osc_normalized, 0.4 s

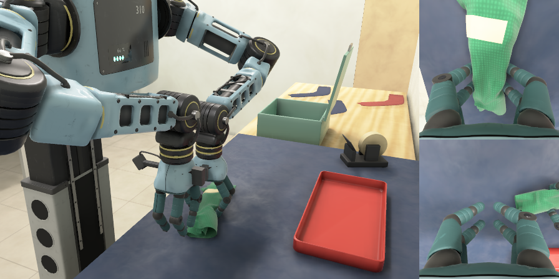R 312 -146 80, 0 0 -100, -2 100 0, 13, tips 19 -15 131, 19 15 131, -19 15 131, -19 -15 131. L 296 25 19, 0 0 -100, 98 20 -1, 42, tips 18 31 131, 19 -28 131, -19 -28 131, -19 27 131. Base. Camera 623 -688 485, -39 85 -35, 91 42 1

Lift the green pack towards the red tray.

[0.000, 0.000, 0.000, 0.000, 0.000, 0.000, 0.75, 0.000, 0.000, 0.000, 0.000, 0.000, 0.000, 0.000, 0.000, 0.000, 0.000, 0.000, 0.000, -0.101, -0.019, -0.005, 0.000, 0.000, 0.000, 0.51, 0.000, 0.000, 0.000, 0.000, 0.000, 0.000, 0.000, 0.000, 0.000, 0.000, 0.000, 0.000, 0.000, 0.000, 0.000]
